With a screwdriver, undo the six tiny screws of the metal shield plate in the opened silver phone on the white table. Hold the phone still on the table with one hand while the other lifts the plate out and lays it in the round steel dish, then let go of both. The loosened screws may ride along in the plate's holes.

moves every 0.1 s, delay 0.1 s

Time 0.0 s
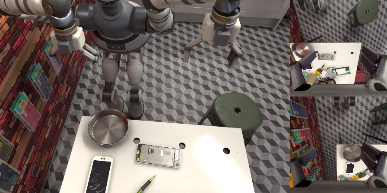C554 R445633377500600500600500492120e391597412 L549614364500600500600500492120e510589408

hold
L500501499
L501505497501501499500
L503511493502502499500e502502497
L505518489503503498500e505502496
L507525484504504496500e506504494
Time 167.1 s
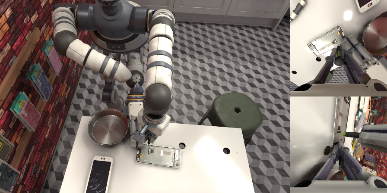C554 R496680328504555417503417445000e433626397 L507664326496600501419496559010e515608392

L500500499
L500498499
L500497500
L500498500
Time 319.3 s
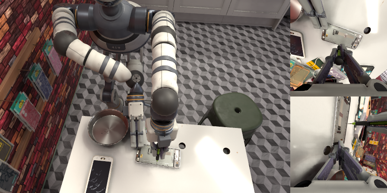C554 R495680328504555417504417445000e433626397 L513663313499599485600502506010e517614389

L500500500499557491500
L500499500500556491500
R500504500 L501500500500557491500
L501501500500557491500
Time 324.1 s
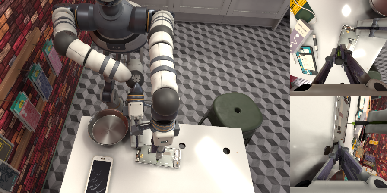C554 R495680328504555417503417445000e433626397 L513664313499599484479516597010e515614390

L500504500501486502500
L500503500
L500500500
L500499500
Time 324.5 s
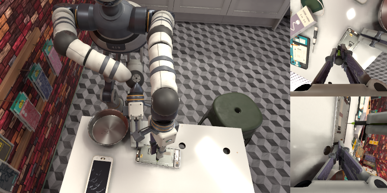C554 R495680328504555417503417445000e433626397 L513664313499599484460514591010e514614389

L500497499
R500503500
hold
hold
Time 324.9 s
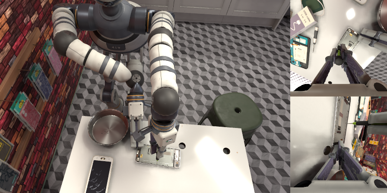C554 R495680328504556417504417445000e433626397 L513663313499599485460514591010e515615389

hold
L498496503500503500500
L495491507500506499500
R500504500 L490484513500511498500
L485480517501515498500e484476516
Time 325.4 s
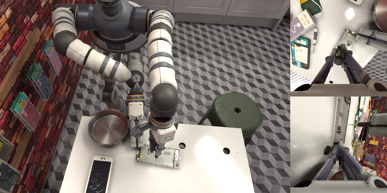C554 R495680328504556417504417445000e433626397 L512660315499599484465514593010e514612390

L479479517502518498500e485483514
L473481516503519497500
L467485517503520497500
L462489518503520498500
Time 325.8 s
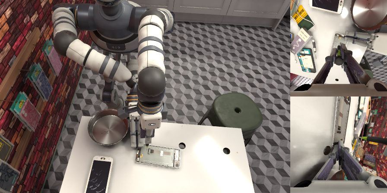C554 R495680328504555417504417445000e433626397 L503652322499599486491514599010e508604396

L460495520504520499500
L459501521504520500500
L460506521505520500500
L462512518505518499500
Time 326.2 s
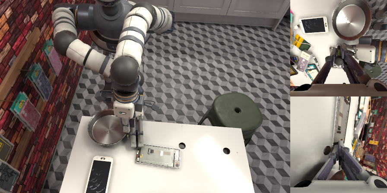C554 R495680328504555417503417445000e433626397 L486650330498600491519509598010e500601401

L467517514505516498500e490508498
L471521510505514498500e495512494
L479517506504510499500e497512492
R500503500 L486512503503507500500e497511495
